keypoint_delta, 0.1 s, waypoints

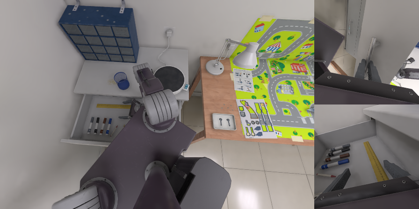R -260 909 330, -86 50 12, 14 0 99, 110. L -211 890 20, 34 55 76, 4 -82 57, 12. Camera 937, 0 92 38, 100 0 0

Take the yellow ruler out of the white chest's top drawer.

R500509500499499495500499503 L500499499499512493500493505
